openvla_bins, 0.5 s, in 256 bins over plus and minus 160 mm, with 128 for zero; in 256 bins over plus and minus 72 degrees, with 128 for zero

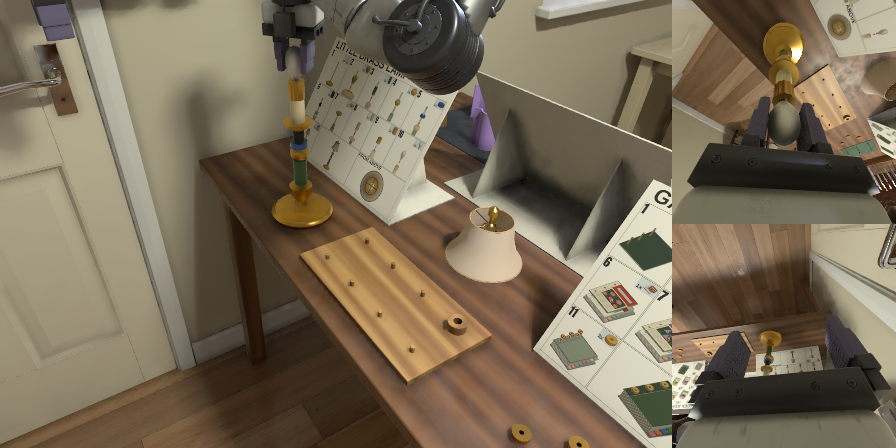R -447 -318 781, 0 80 59, -53 -50 68, 94. L -73 -288 879, 0 80 59, 95 19 -25, 34. Base. Camera 615, 0 -81 -59

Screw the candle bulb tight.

128 128 128 128 128 128 255 128 128 128 128 198 179 70 128 128 128
